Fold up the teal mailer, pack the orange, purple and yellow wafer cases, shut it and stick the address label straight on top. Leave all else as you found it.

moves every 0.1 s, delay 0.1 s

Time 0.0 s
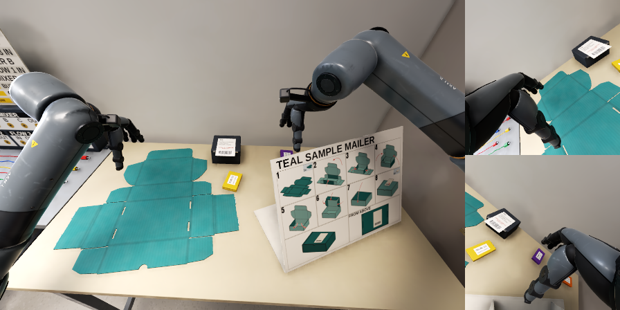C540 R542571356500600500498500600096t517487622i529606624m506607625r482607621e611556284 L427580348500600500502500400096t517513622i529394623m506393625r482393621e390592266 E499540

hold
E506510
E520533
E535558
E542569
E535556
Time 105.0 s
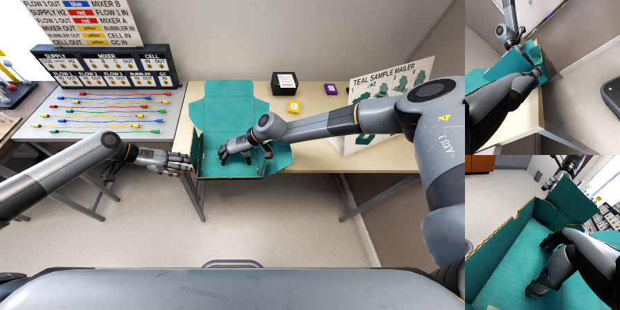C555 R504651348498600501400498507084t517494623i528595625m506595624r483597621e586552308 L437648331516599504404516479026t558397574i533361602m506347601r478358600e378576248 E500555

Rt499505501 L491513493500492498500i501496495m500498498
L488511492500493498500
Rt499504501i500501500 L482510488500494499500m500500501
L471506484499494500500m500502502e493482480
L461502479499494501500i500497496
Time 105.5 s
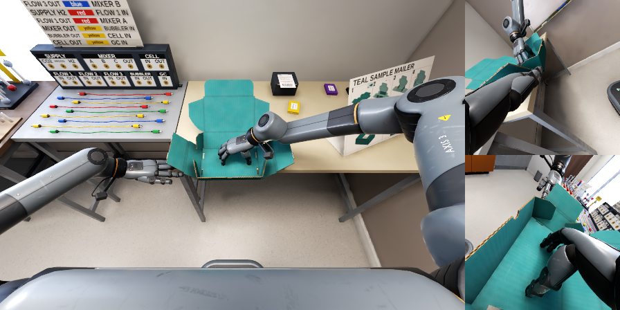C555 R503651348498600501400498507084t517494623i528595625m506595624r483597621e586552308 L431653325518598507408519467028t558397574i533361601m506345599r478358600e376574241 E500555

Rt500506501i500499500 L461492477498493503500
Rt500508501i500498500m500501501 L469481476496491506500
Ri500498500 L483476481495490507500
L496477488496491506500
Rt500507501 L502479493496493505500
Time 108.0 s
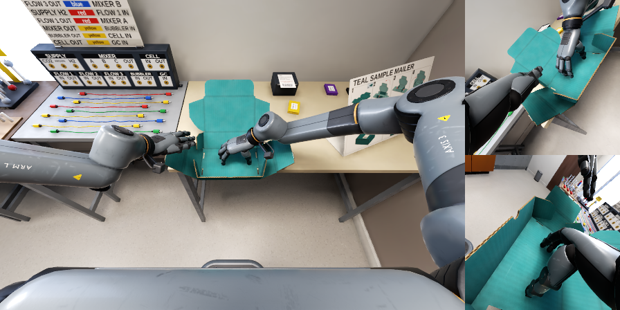C555 R504651348498600501400498507085t517494623i528595625m506595624r483597621e586552308 L455622330500600500461500408027t558397574i533360600m506347601r478358600e389517266 E500555

L482501505501495502500
L472501505501493503500
L464502504501491504500
L458503502502489505500
Ri500501500 L455505498501487505500
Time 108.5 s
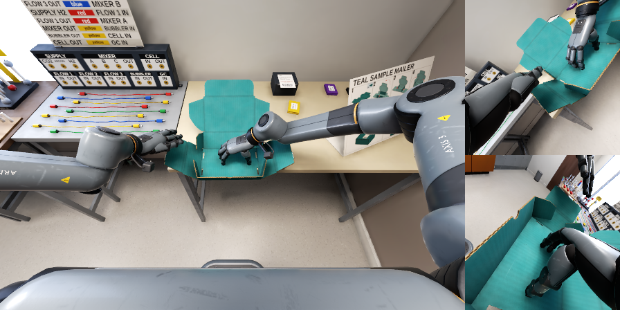C555 R503651348498600500400498507084t517494623i528595625m506595624r483597621e586552308 L440621331495600503473501404027t558397574i533360600m506347601r478358600e383520256 E500555

Rt499504500 L455507494500487504500e484518468
L460510491500487503500
Rt499505501 L469512490500488503500e485532468
L479512491499490503500e487538471
L490510496500493503500r500497497e490545475
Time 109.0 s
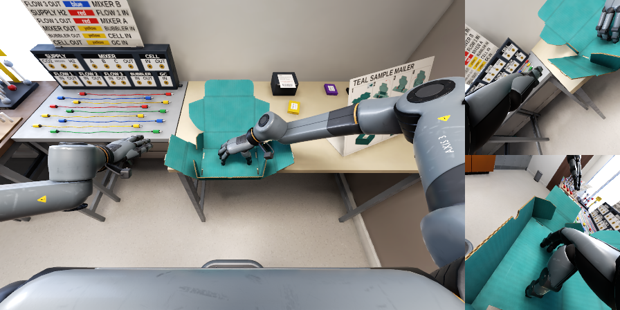C555 R504651348498600501400498507085t517494623i528596625m506595624r483597621e586552308 L420625326489599502494502400027t558397574i533360600m506347601r478358600e375531241 E500555

Rt500504501 L500507500500496503500e495552481
Re503513497 L510504504500498503500e498555488
Rt500505501 L519501508500501503500r500499498e502557495
L526499510500503503500r500500499e507557503
L532498510500505503500r500501500e511555510
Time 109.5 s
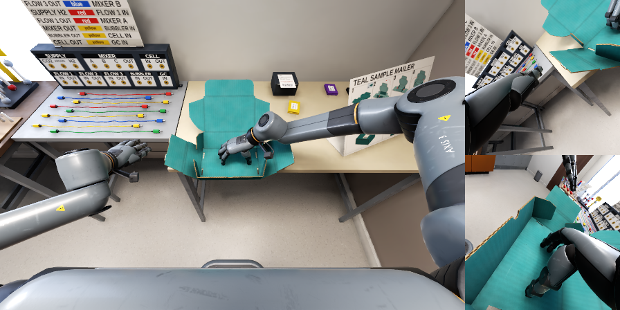C555 R504651348498600501400498507085t517494623i528596625m506595624r483597621e586552308 L422628326484599502501502400027t558397574i533360600m506347601r478355597e374565233 E500555

Ri500499500 L537496510500507502500e515551515
L540494508499508501500e517546518
L539491507499508501500e519539521
L537491505499508501500e519533521
L534491504499508501500e518526519
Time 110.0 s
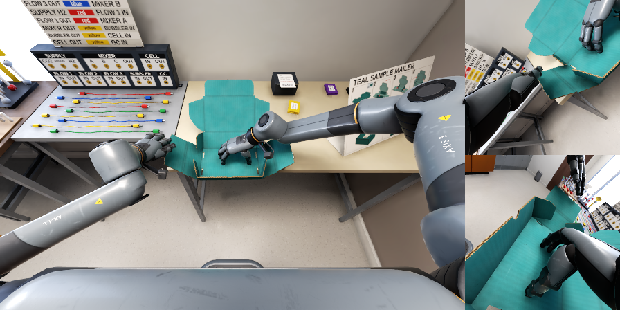C555 R503651348498600501400498507084t517494623i528595625m506595624r483597621e586552308 L440624328481598503489501401027t558397574i533360600m506347601r478356597e381585240 E500555

L528492504499508501500e516520517
Rt499504500i500501500 L521494503499506501500e512514513
L514496502499504500500e508509508
L507498503
hold
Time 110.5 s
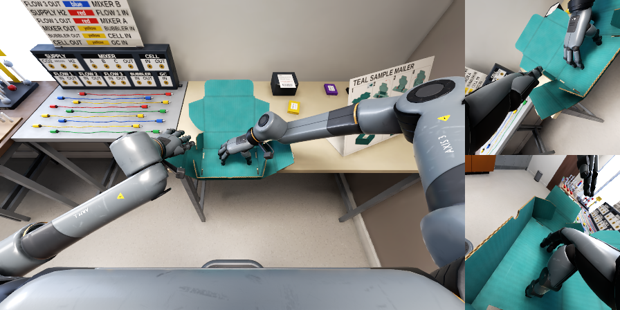C555 R503651348498600501400498507085t517494623i528596625m506595623r483597621e586552308 L453620328480598505477500403027t558397574i533360600m506347601r478356597e389595248 E500555

L501502503500500500500
hold
hold
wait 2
L500501504
hold
